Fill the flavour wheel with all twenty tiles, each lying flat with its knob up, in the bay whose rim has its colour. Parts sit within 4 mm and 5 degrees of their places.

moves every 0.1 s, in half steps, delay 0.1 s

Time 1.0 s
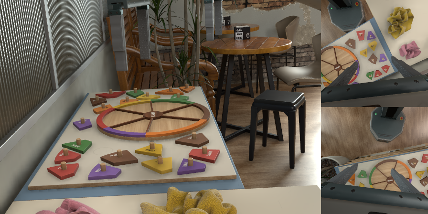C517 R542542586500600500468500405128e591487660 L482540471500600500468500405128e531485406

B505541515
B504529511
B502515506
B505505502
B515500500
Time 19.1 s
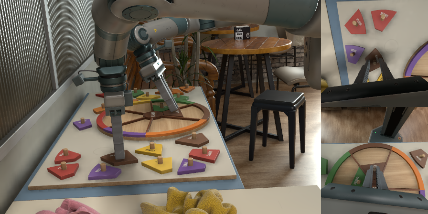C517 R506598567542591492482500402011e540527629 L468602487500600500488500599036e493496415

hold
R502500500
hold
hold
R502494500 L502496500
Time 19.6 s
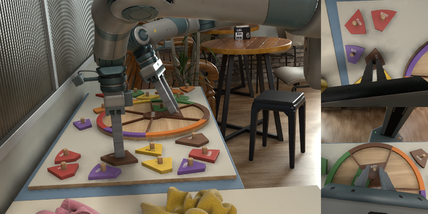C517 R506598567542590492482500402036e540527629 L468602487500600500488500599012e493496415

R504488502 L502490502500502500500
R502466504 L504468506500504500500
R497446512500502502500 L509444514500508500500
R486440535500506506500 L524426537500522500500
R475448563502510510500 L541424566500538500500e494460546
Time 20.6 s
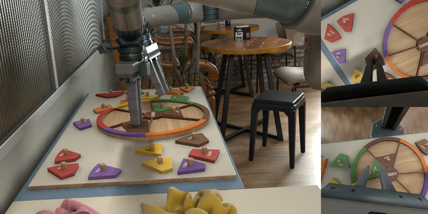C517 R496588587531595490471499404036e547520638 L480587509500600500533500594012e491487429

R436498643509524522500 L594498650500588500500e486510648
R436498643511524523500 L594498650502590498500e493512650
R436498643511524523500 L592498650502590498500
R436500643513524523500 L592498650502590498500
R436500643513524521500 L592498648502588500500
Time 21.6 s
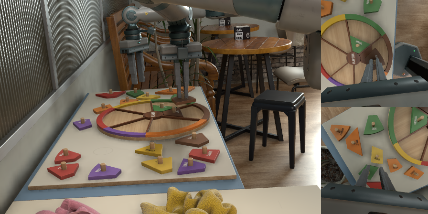C517 R471591643503600497443499418036e555517646 L515587568500600499600500509012e494493488

R478532545 L532526549
R489522520 L517520523502508500500
R496512506
hold
hold
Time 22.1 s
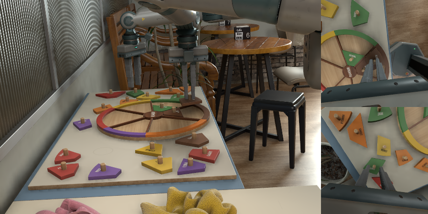C517 R467596651500600499441500419036e552520643 L520591577500600500600500499012e498496499

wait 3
R502496496 L500498496
R502496494
hold
L500498496
hold
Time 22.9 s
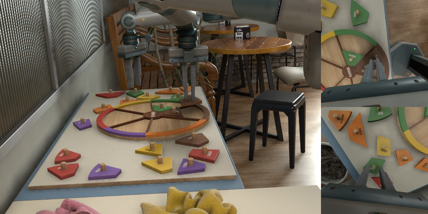C517 R467596651500600500441500419036e552520643 L520592577500600500600500499012e498497499

hold
L500510496510500496500
L502522496520498491500
L500528494520498491500
R500498496 L500524494
R502506498 L498516494
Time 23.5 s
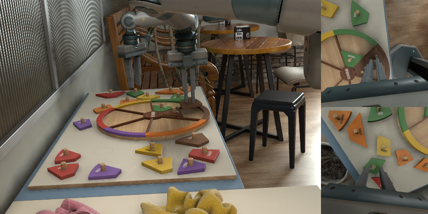C517 R467596651500600500441500419036e552520643 L520594576503600507600497499012e495500494

R504514500500502500500 L498510494
R504520500 L498506494496500504500
R502522498 L498506496492500506500
R502520496 L500508498486500507500
R502518498 L502510500484500507500
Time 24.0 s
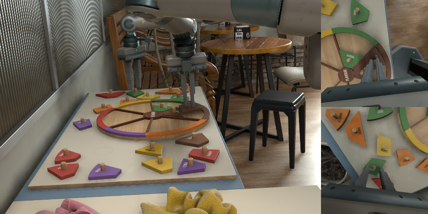C517 R467599651500600499440500420036e552522643 L519597575503600508600497499012e494502493

R502512498 L502510502488500507500
R502508498 L502508504
hold
hold
L502502500
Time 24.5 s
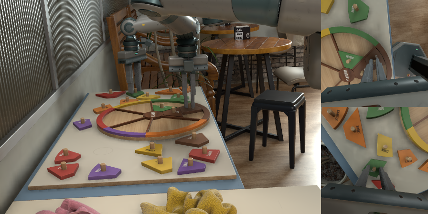C517 R467602651500600499440500420036e551524642 L519599576500600500600500499012e497501499

L502502500500500500500
hold
R502498498
R502498498502500500464 L502502498500500500524
hold
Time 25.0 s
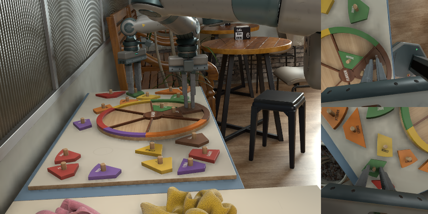C517 R467602651500600500440500420036e551524642 L519599576500600500600500499012e497501499

hold
R502496496500500500500
hold
R502494498 L500494496
R502488496 L500486496
R504466494500502500500 L500464492
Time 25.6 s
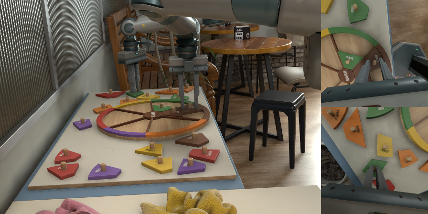C517 R467602651500600500440500420011e551524642 L519599576500600500600500499036e497502500

R511442484500508500500 L501444484
R526426463500524500500 L500436460502498500500
R543422438500544500500 L501440434500496500500
R562436409500564500500 L500460402500494500500
R577452389500578500500 L499478382500492500500
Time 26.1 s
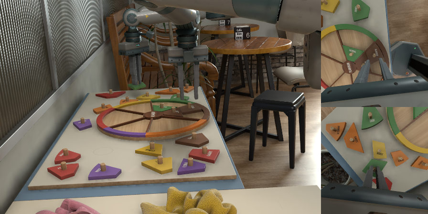C517 R471591646500600501429500429011e555519646 L519589570500600501600500501036e496495494

R588472376498588500500 L500490366500492500500e469474389
R592484370498594500500 L498496360500490500500e473478385
R594492366498596498500 L498498356498490498500e477480381
R596496366498596498500 L500498356498490498500
R596498364498594498500 L500504354498492498500
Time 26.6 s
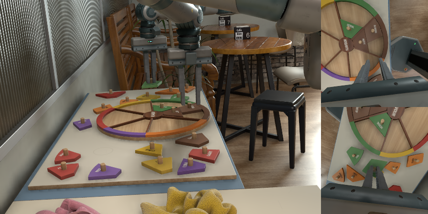C517 R487587622499600501402499482011e566515655 L519588544499600501600501507036e490489472

R598500362498590498500 L500510352498492500500
R592504370498578500500 L500520360498494500500
R581514383498562500500 L499528376498494500500e497516390
R564522411498542498500 L500534406e498520416
R543528440498526498500 L501534436
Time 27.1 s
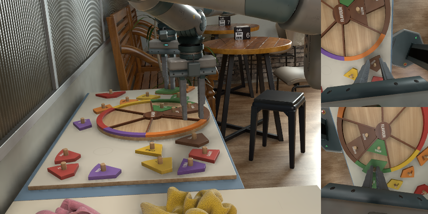C517 R505588597499600501406499535011e567516655 L518591517499600501599500511036e488489447

R526526465 L502528464
hold
R506508492498502500500
hold
hold
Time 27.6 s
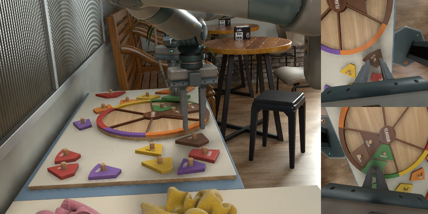C517 R509592591500600500409500542011e565519654 L518595511500600500599500512036e488492440

hold
hold
hold
L502500500
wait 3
R500510500500496490500
R500520500501494480500e471506479
R500526500501494480500e471506479
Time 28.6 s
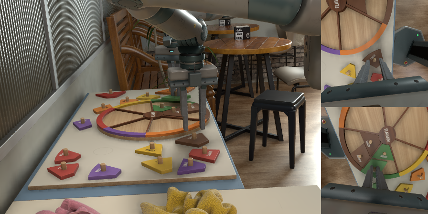C517 R509592591501600500409501542011e565519654 L518595511500600500599500512036e488493441

R500524500
R498516498 L502510498
R498508498 L504518498
R498506498500500506500 L504524498
R500508500500500510500 L502526500
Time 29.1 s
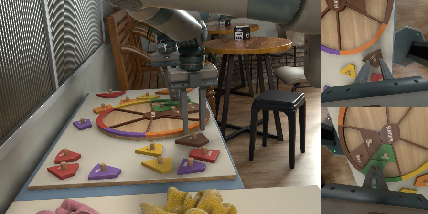C517 R508596591510600500409509540011e561520651 L518597511500600500599500512036e488493441

R502510500499500516500 L500522500
R504510500499500516500 L502518500
R506508498499500514500 L502514498
R508506498
L500506498
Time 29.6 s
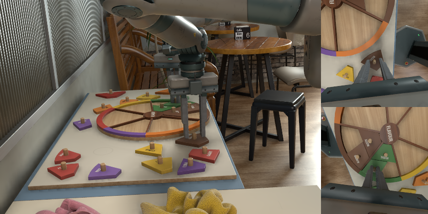C517 R508599592501600500408501540011e565522654 L518601511500600500599500512036e487497442

hold
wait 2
L502498500
hold
L502498500500500498500
hold
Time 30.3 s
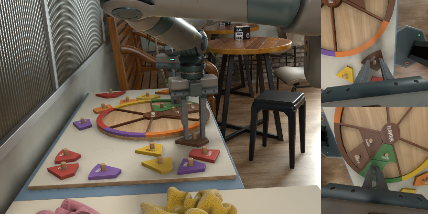C517 R509599591499600500408500540011e566522654 L518602511500600500599500512036e487498442

R502498498500500498524 L502498498500500500464
hold
R502498498
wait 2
R500494500502500502500 L500496500
R498480502 L500480500500502500500
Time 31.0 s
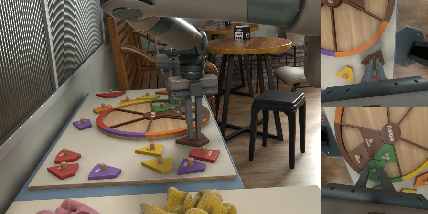C517 R509599591500600500408500540035e566522654 L518602511500600500599500512011e487498442

R494456504500504502500 L502456502500504500500
R481438515498512502500 L501434512500518500500e510450498
R463432530494526504500 L505424526500538500500e511442513
R440446553492542506500 L506430544500564500500e511450534
R417466576490558508500 L507442560500588498500e508464552
